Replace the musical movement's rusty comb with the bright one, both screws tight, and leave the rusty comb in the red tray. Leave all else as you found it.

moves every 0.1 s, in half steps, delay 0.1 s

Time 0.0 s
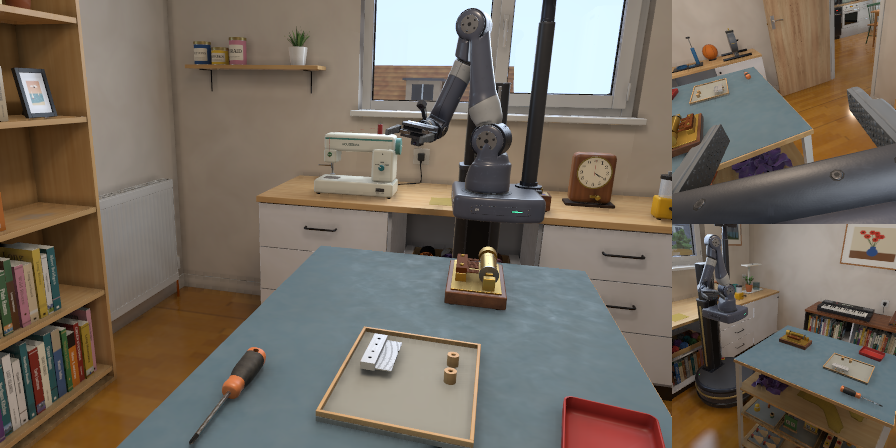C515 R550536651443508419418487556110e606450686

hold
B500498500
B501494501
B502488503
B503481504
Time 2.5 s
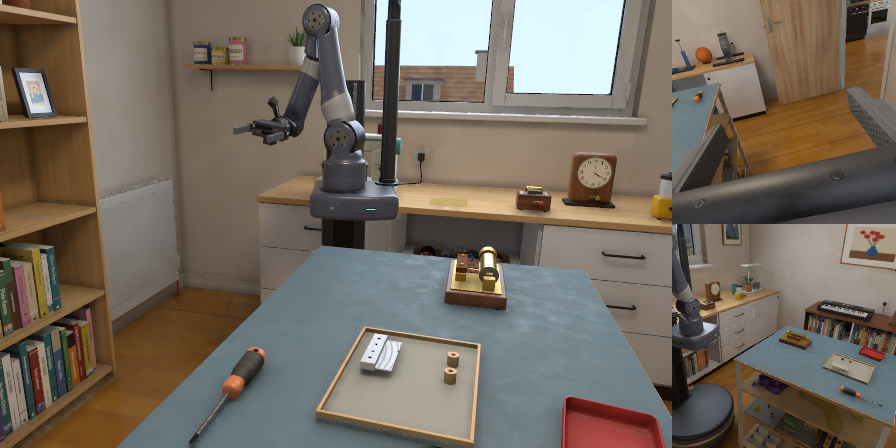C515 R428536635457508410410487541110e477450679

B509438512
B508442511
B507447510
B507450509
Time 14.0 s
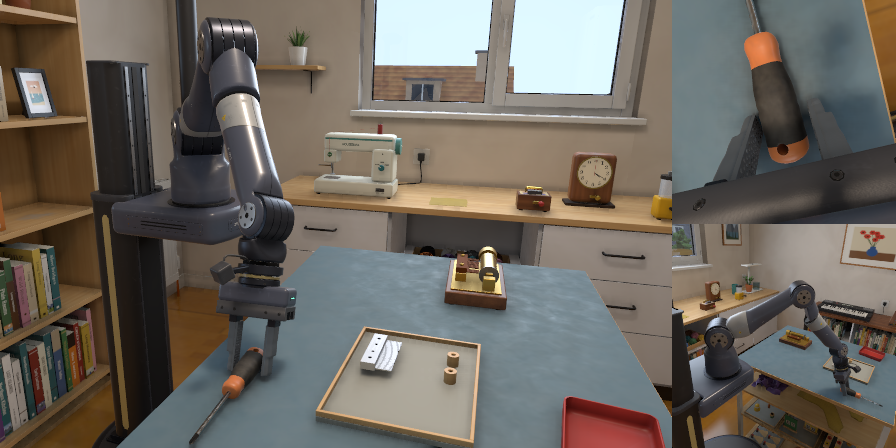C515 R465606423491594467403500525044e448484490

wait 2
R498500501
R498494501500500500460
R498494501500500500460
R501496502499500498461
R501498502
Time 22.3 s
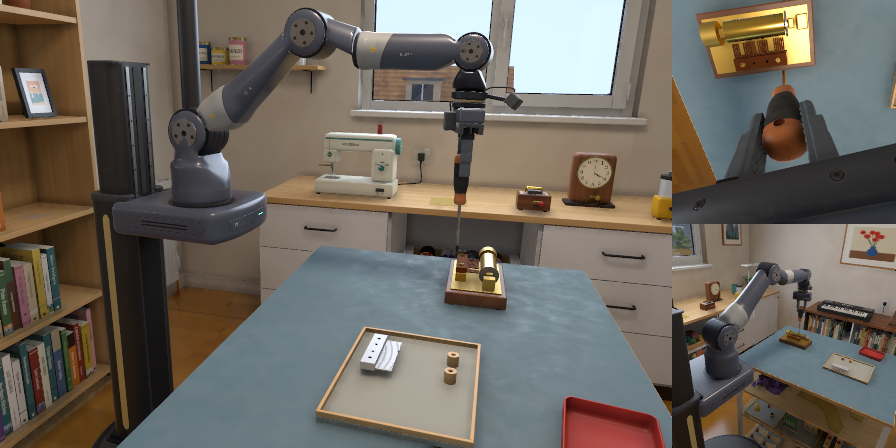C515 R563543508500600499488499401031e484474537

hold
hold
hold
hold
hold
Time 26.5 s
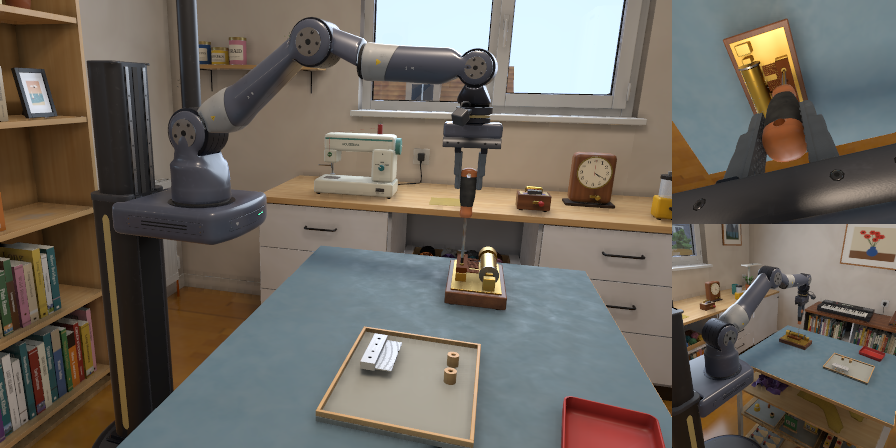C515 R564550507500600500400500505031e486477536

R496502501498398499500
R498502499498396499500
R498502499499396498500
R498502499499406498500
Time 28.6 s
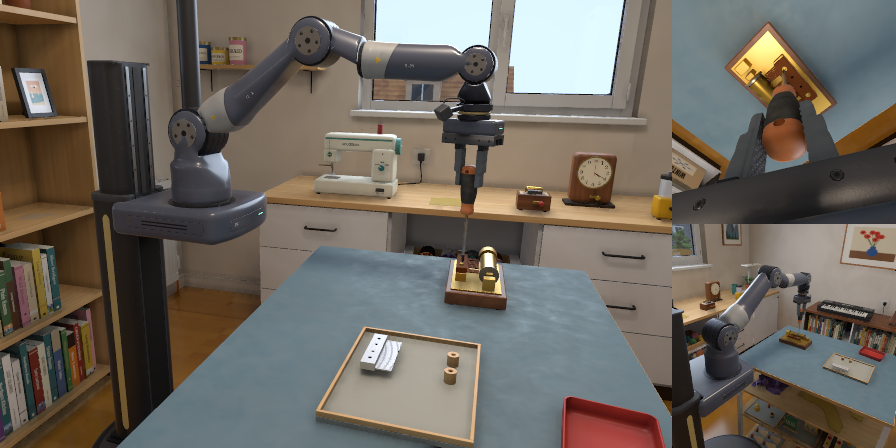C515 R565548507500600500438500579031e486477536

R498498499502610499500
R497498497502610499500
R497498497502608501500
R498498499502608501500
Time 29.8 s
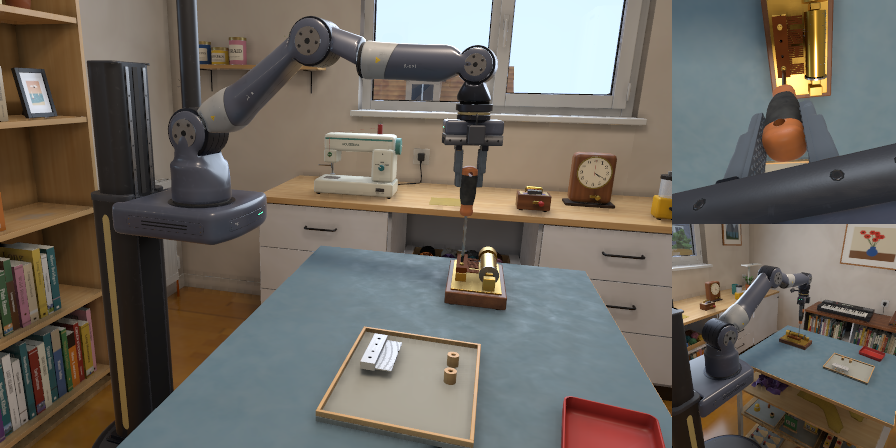C515 R564548506500600500597500474031e485477536

R496498501502602499500
R496504501500564500500
R498510501500514500500
R498506501500458500500
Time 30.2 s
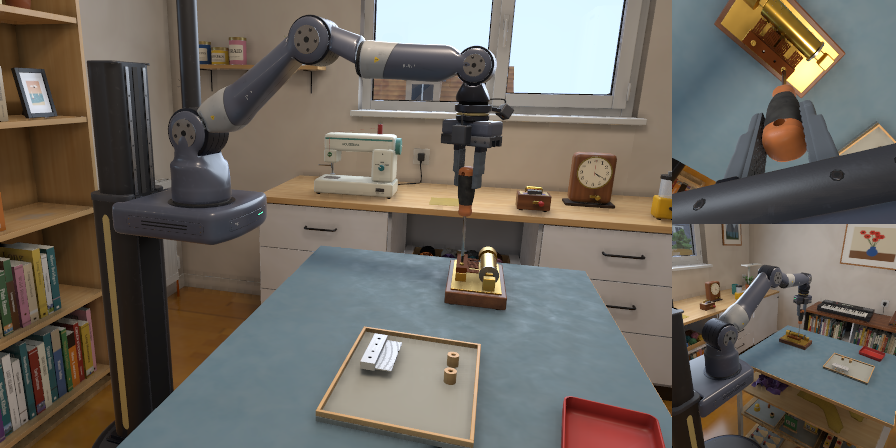C515 R564549506500600500567500425031e485477536

R499504498500412500500
R499502498498392501500
R499502498498390499500
R499502498499390498500
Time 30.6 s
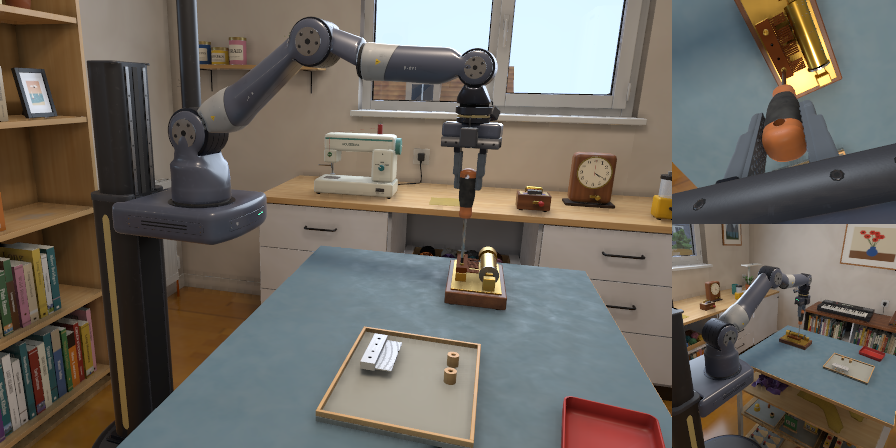C515 R564550506500600500598500480031e486477536

R499502498500390500500
R500502500498390499500
R498502501498388499500
R500502500498388499500
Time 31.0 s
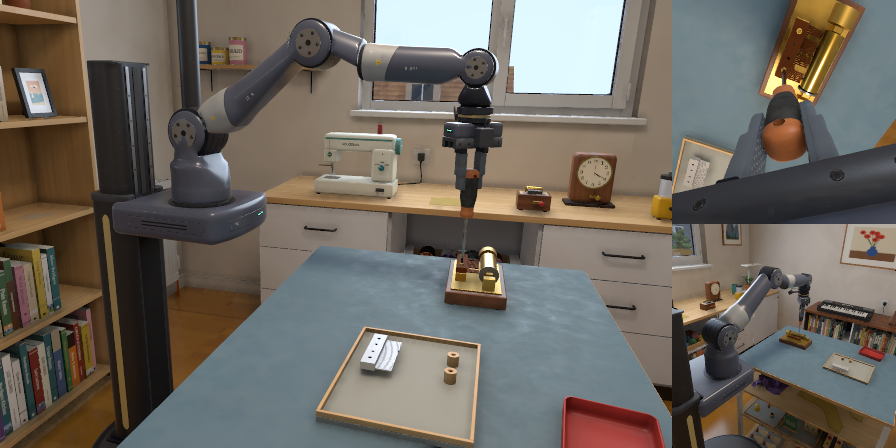C515 R564550506500600500581500558031e486478536

R500502500498390501500
R498502501498390499500
R498502501498388499500
R498502501498388499500
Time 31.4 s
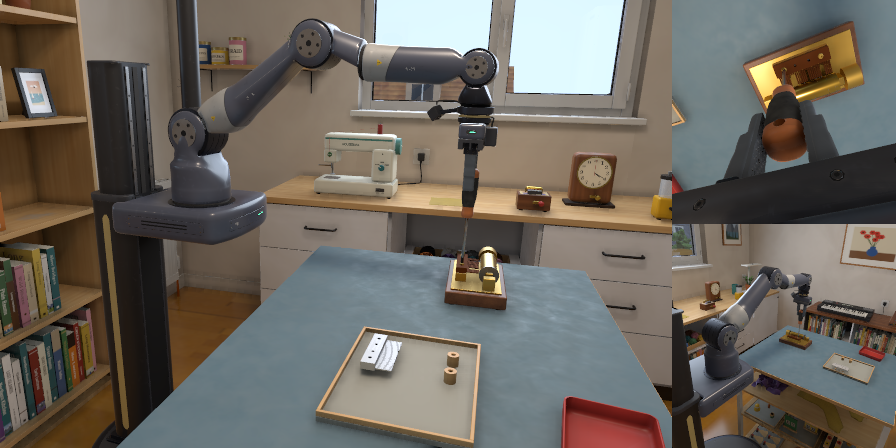C515 R564549506500600500511500599031e486478536

R498502501498390499500
R498502501498392499500
R498502501498390499500
R498502501498390499500
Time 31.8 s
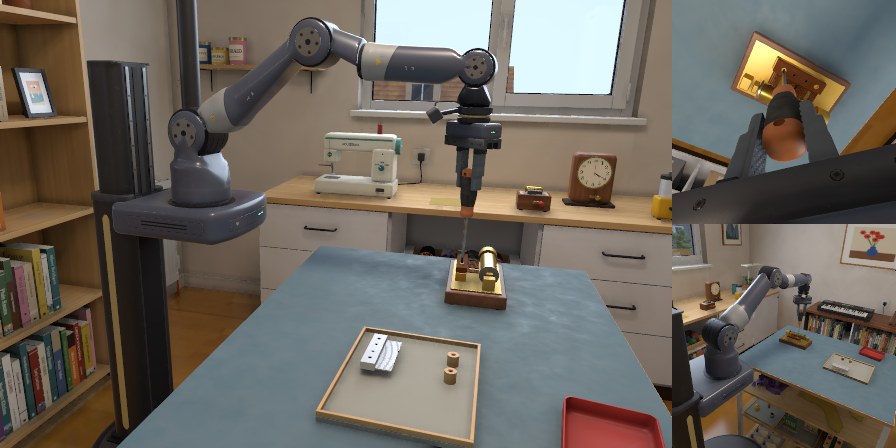C515 R564549507500600500434500575031e486478536

R496502501498390499500
R496502501498390499500
R496502501498388499500
R498502499498390499500
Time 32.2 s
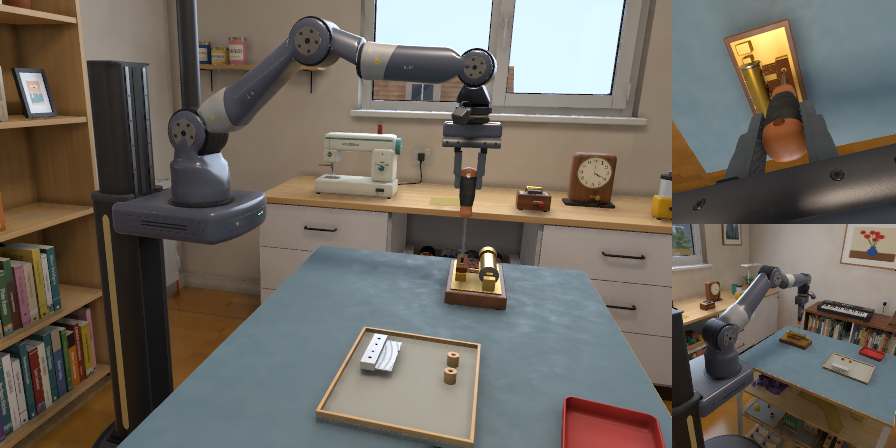C515 R564549507500600500400500502031e486477536

R498502499498390499500
R498502499498388499500
R498500499499398498500
R498494499499436498500
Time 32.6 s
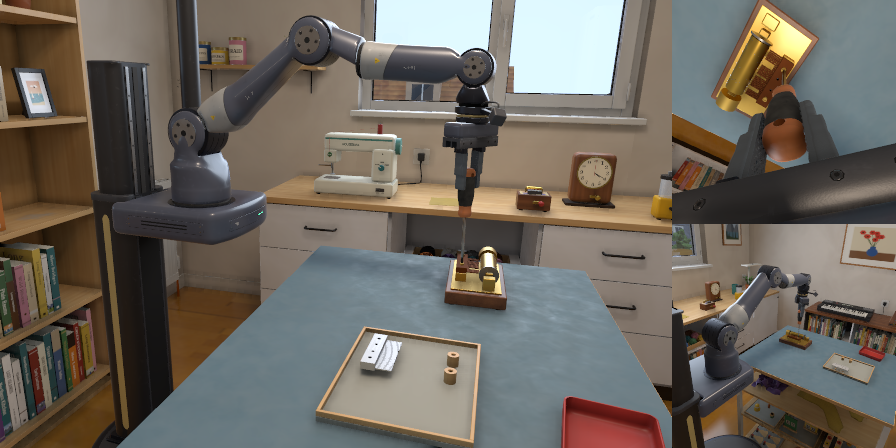C515 R564549507500600500431500427031e486477536

R498488499499486498500
R498488501499544498500
R498494501500588500500
R499498502501606502500
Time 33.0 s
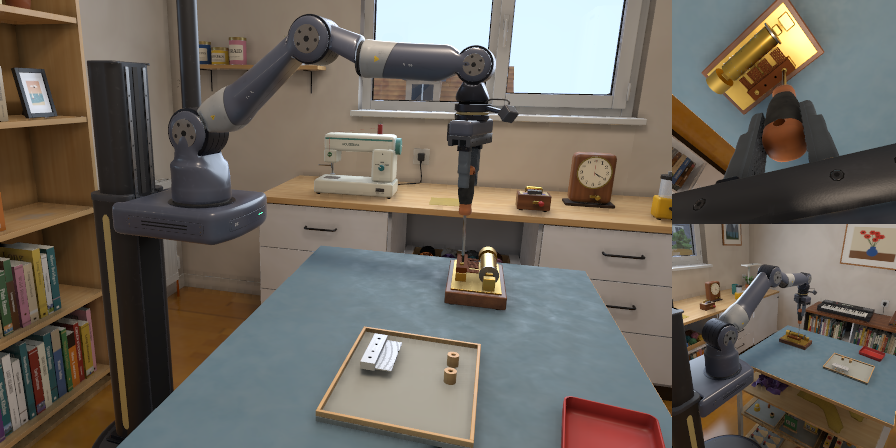C515 R564548507501600500427501432031e485476537

R501498502502608501500
R500498500502610499500
R499498498500610500500
R498496499500610500500
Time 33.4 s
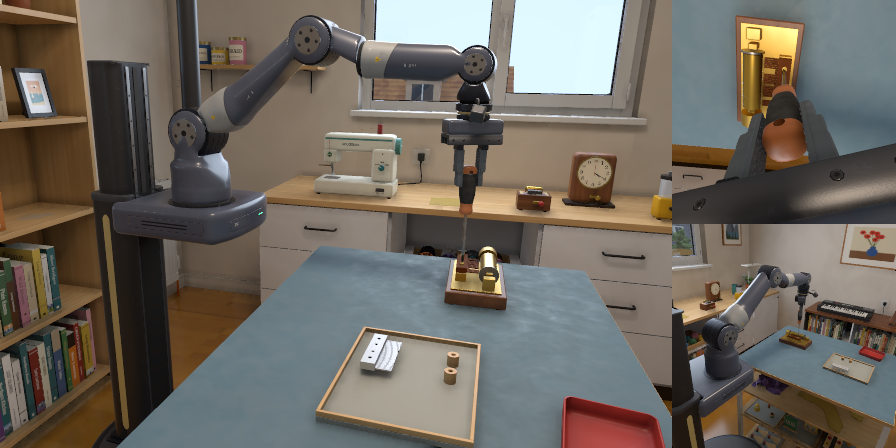C515 R564548507500600500400500507031e486477537

R500498500502610499500
R499498498502608499500
R498498499502610501500
R498498499502610501500
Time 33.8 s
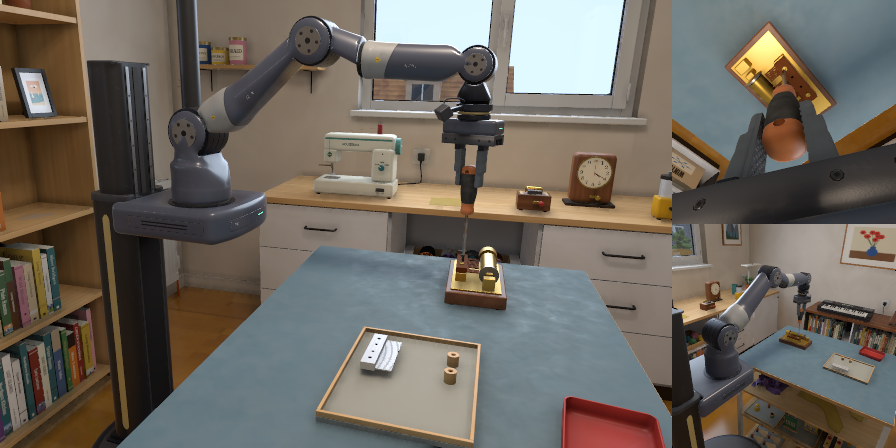C515 R564548506500600500438500578031e486477536

R498498499500610500500
R498498499500610500500
R498498499502610499500
R498498499502610499500
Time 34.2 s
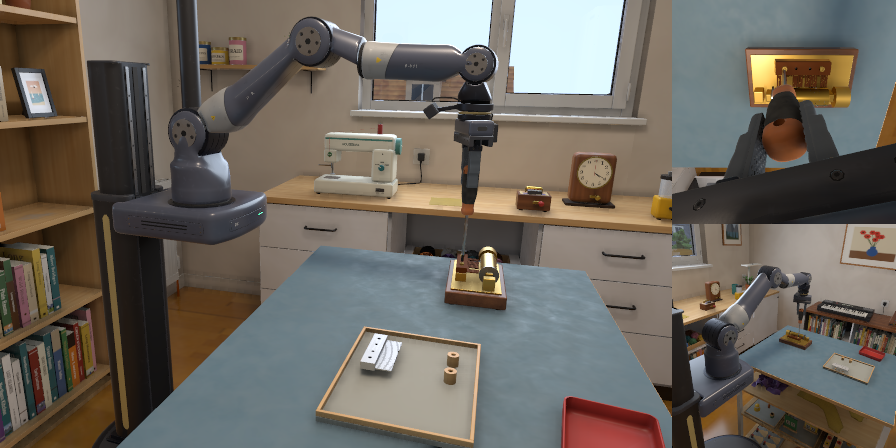C515 R564548506500600500516500599031e486478536

R496498499501610502500
R496498499501608502500
R496498499502608499500
R496498499502610499500
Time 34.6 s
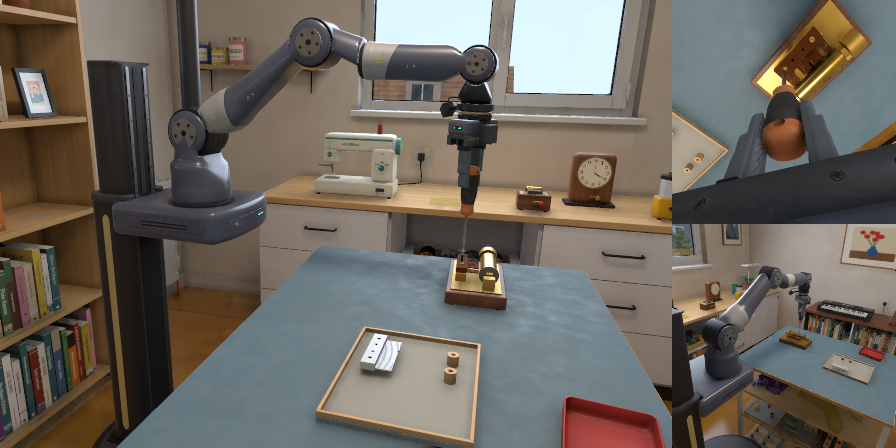C515 R564548506499600500584501555031e486478536

R496498499500610500500
R496498499500610500500
R496498501500610500500
R496498501500610500500
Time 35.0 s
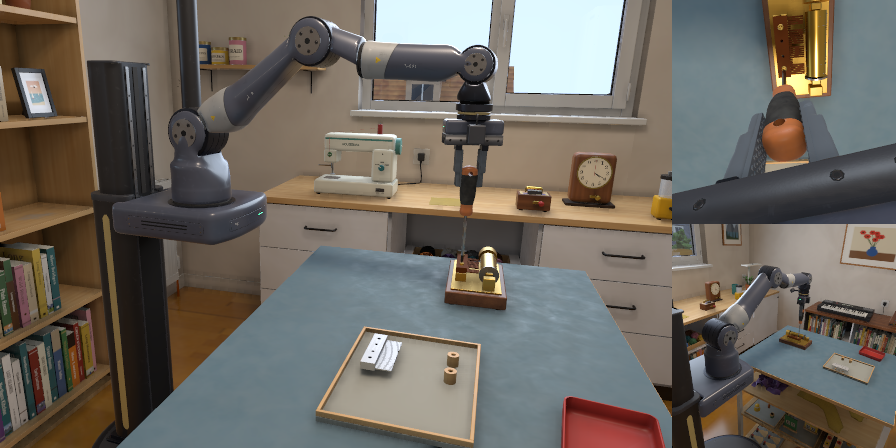C515 R564548506500600500597500475031e485477536

R498498501502602499500
R498496501502562499500
R498498501500522500500
hold
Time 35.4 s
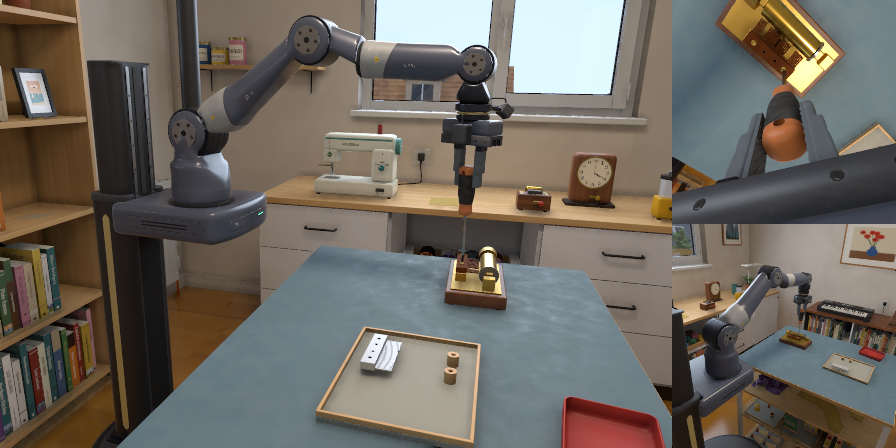C515 R564548506500600501566501425031e485477536

hold
R498504499
R498510499500492500500
R498508501500454500500
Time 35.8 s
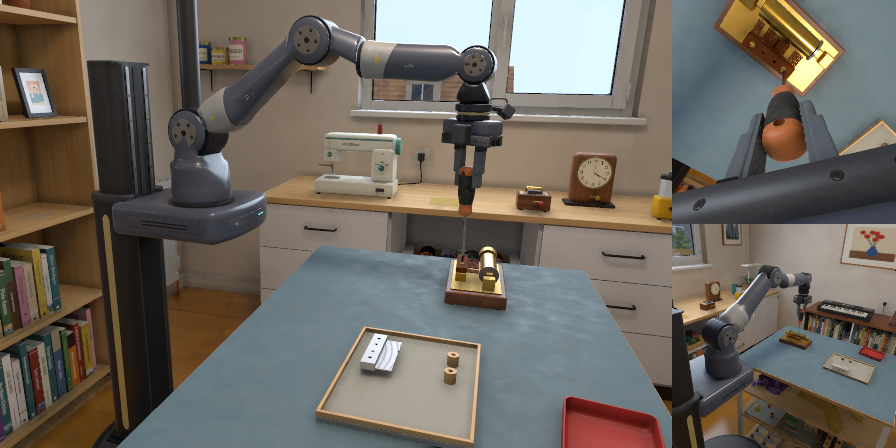C515 R564549506500600500566500425031e486477536

R498504499498414499500
R498502499498394499500
R499502498500390500500
R499502498498390501500
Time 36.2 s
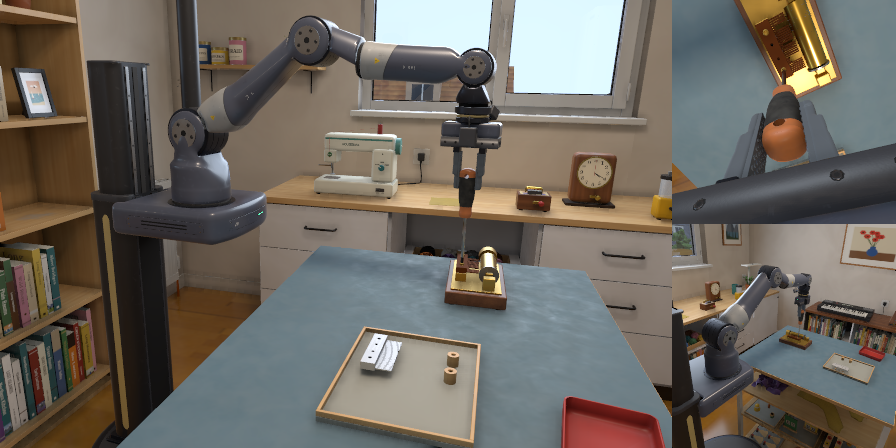C515 R564549506500600500598500479031e486478536

R500502500498388499500
R500502500498390499500
R500502500498390501500
R500502500498390501500
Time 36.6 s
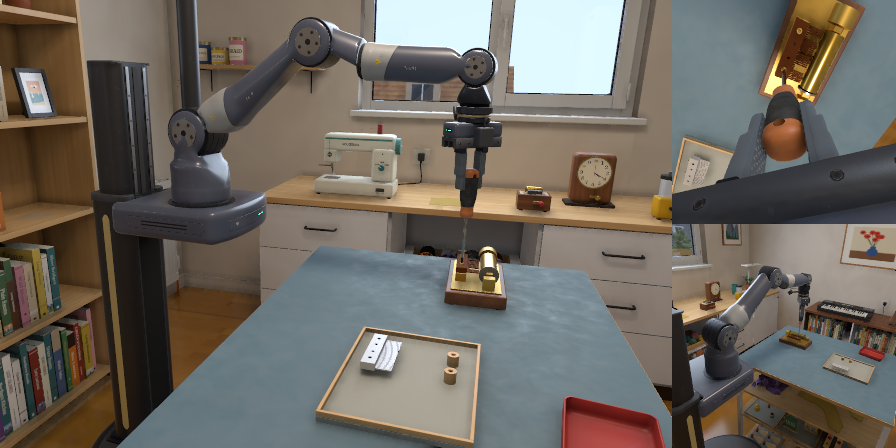C515 R564549506500600500581500558031e486478536

R498502501498388499500
R498502501498390499500
R498502501498388499500
R498502501498388501500
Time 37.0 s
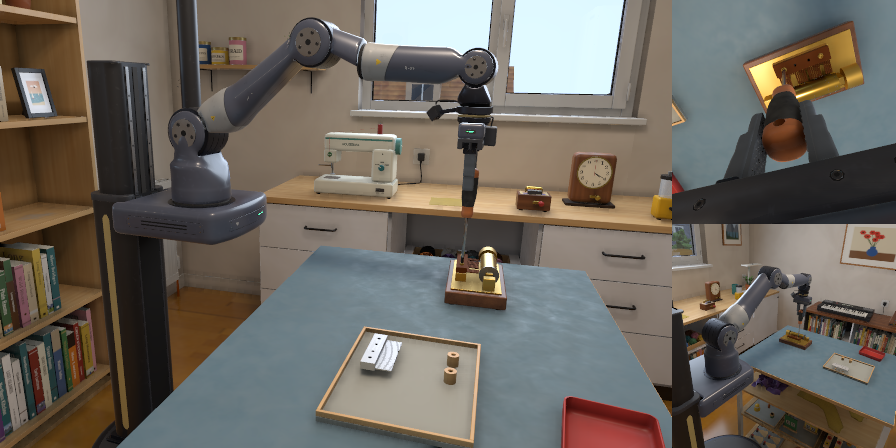C515 R564549506500600500512500599031e486478536

R498502501498390501500
R498502501498390499500
R496502501498390499500
R496502501498390499500
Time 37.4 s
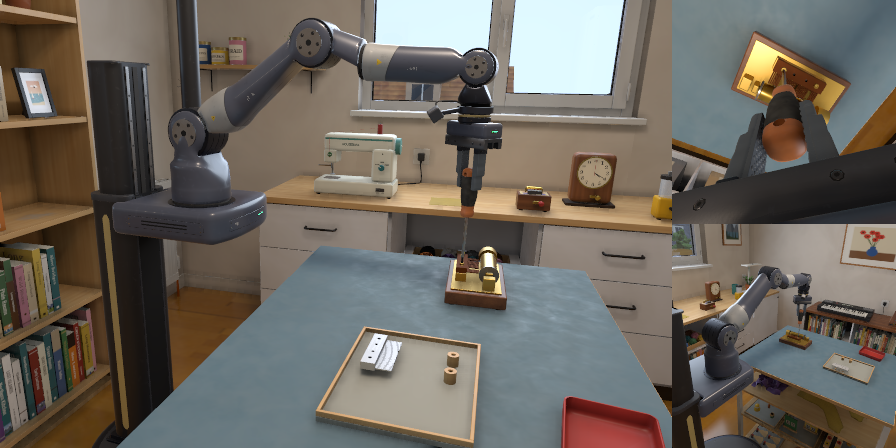C515 R564549507500600500434500575031e486478536

R496502501498388499500
R496502501498388499500
R496502499498388499500
R498502499498390499500
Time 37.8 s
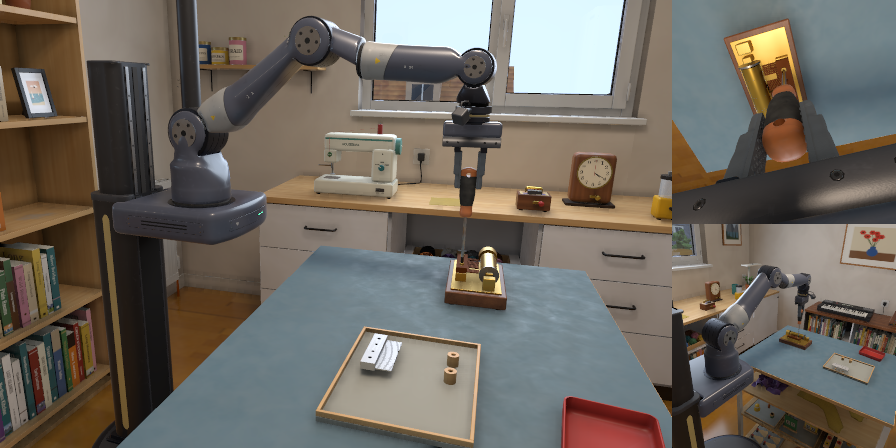C515 R564549507500600500400500502031e486477536

R498502499498388501500
R498502499498390499500
R496500499499396498500
R498494499499434498500
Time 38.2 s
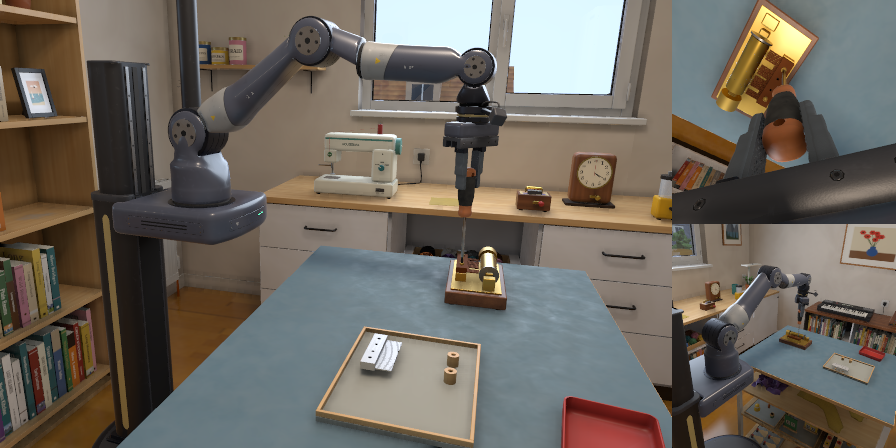C515 R564549507500600500431500428031e485477536

R498488501500484500500
R498488501500542500500
R498494501500588500500
R500498500500608500500
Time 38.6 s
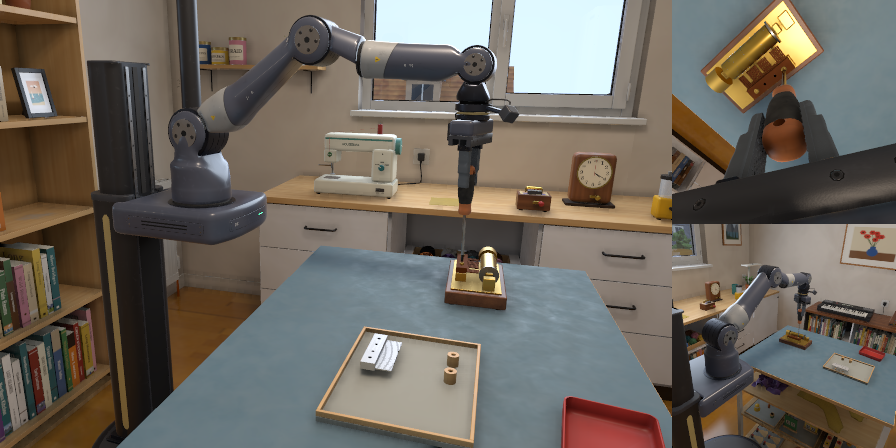C515 R564548507500600500427500432031e485476536

R500498500500608500500
R500498500500608500500
R498496501502610499500
R498498501502610499500
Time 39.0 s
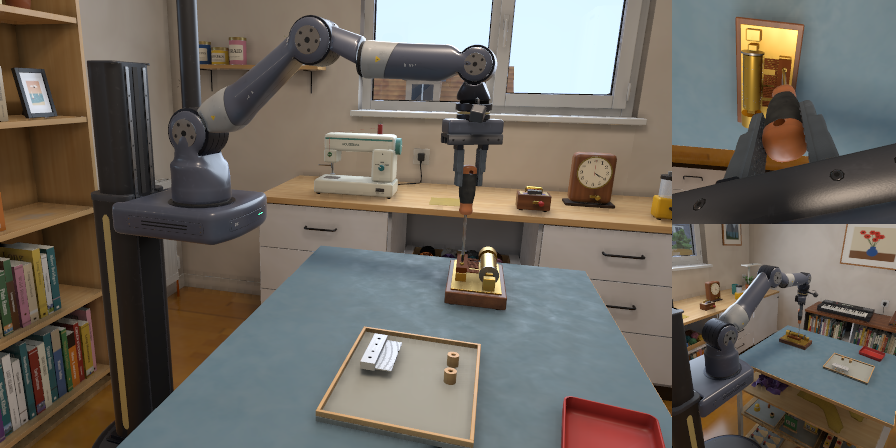C515 R564548507500600500400500507031e485477537

R499498498500608500500
R499498498501610502500
R498498499502610501500
R498498499502610499500
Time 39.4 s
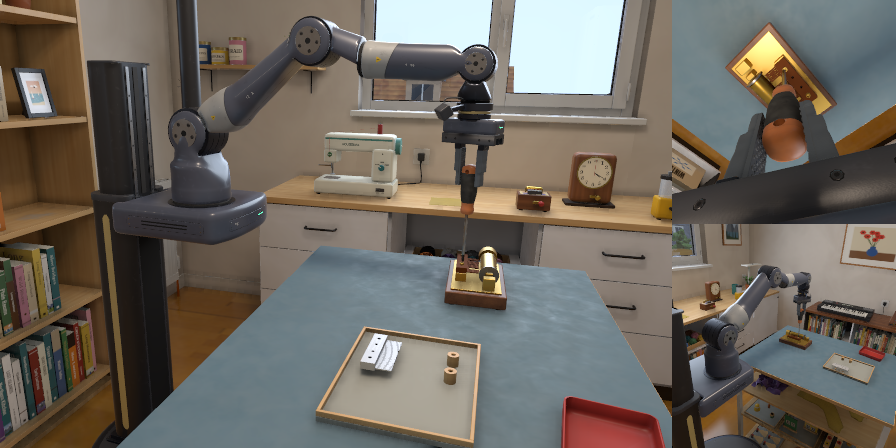C515 R564548507500600500438500578031e486478536

R498498499500610500500
R498498499500610500500
R498498499502610499500
R498498499502610499500
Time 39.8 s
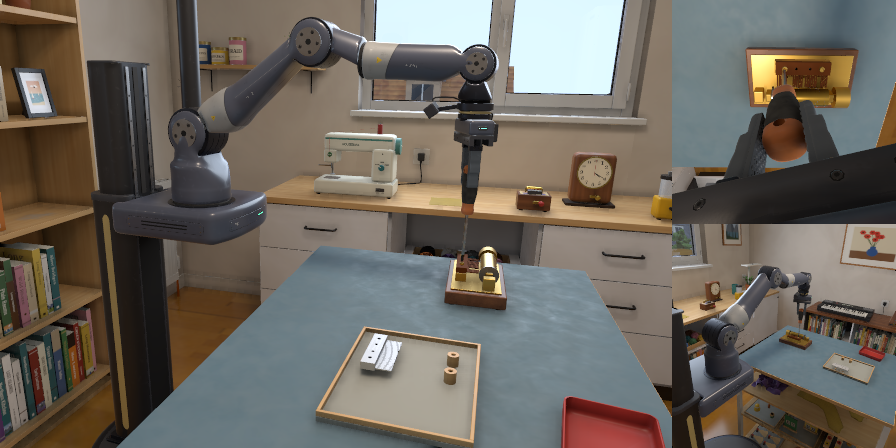C515 R564548506500600500516500599031e486478536

R498498499502610499500
R496498499500610500500
R496498499500610500500
R496498499502610499500
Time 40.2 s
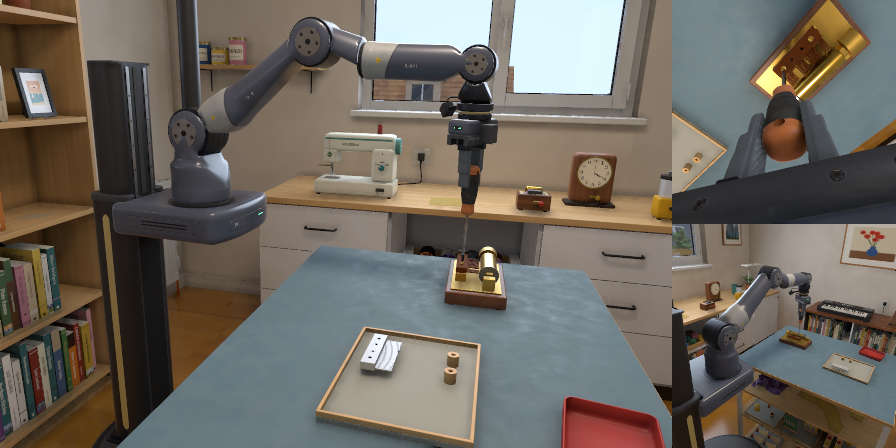C515 R564548506500600500584500554031e486477536

R496498499502608499500
R496498499502608499500
R496498501500610500500
R496498501501612502500
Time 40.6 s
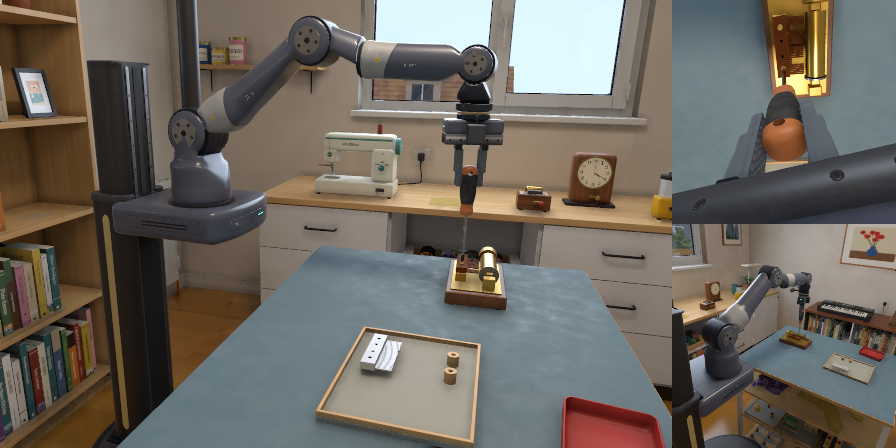C515 R564548506500600500597500475031e485477536

R497498503502604499500
R496504501502564499500
R498510499500514500500
R499508498498458501500
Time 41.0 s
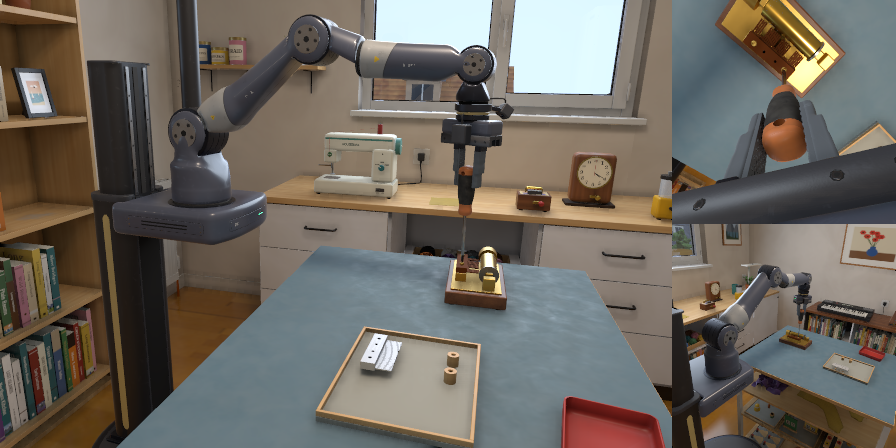C515 R563549506500600501566500425031e485477536

R500502500498412501500
R499502498498392499500
R498502499499390498500
R499502498500392500500
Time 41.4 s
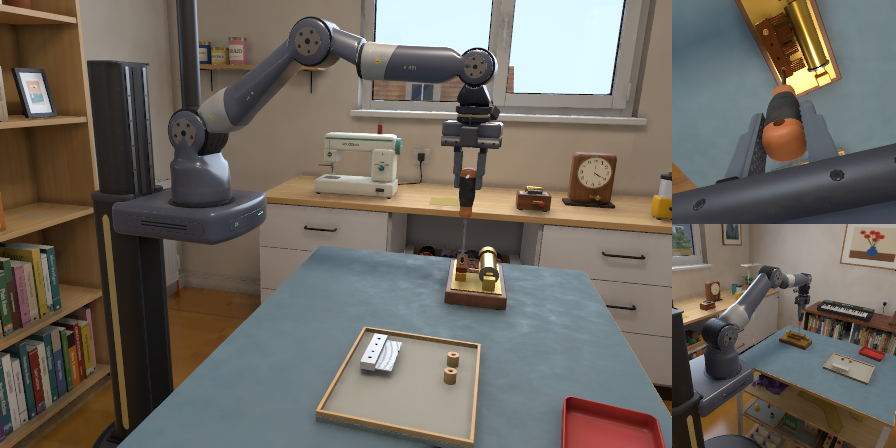C515 R564549506500600500598500480031e486477536

R500502500498390501500
R500502500498390499500
R498502501498390499500
R498502501498390501500
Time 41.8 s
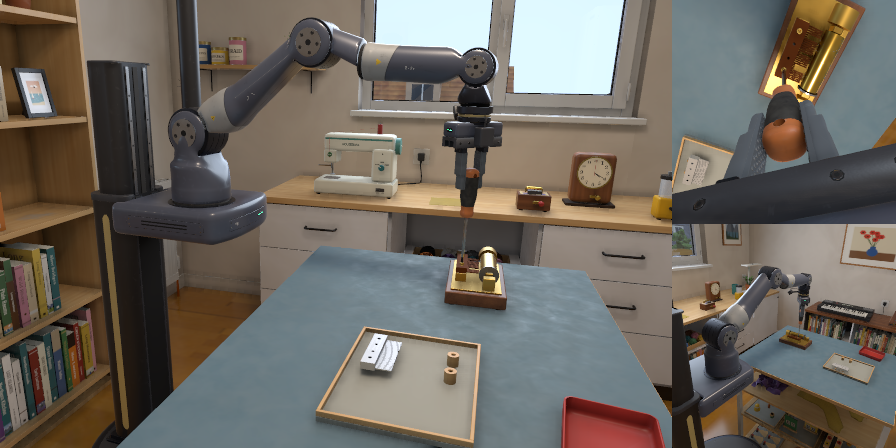C515 R564549506500600500581500559031e486478536

R500502500498392501500
R498502501498390501500
R498502501498390499500
R498502501498388499500
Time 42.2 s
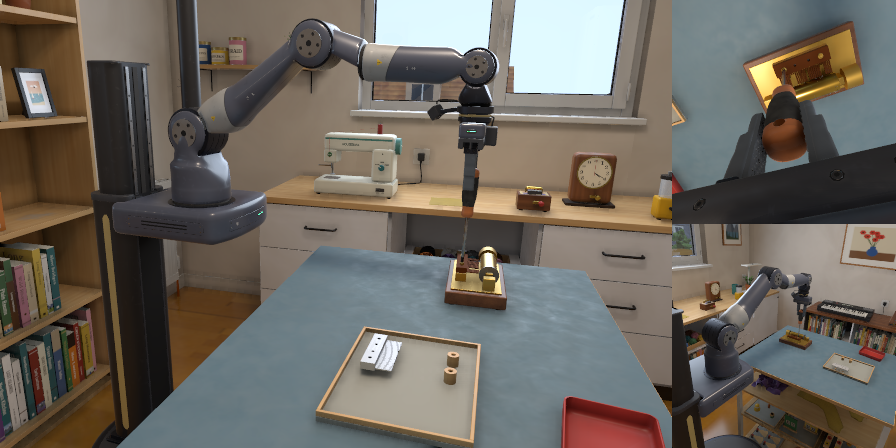C515 R565549506500600500511500599031e486478536

R498502501498390499500
R498502501498390499500
R498502501498388499500
R496502501498390499500
